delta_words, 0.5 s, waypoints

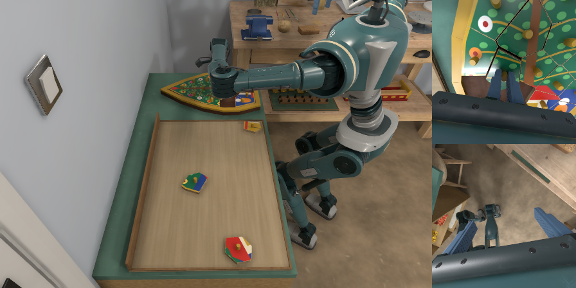R 494 512 1410, 0 100 0, 69 0 72, 110. L 11 746 1082, -1 100 0, 25 0 97, 11. Base. Camera 801, 0 71 71, 100 0 0

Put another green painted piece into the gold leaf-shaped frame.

L left 4 down 8 near 1 close 11 B500500500
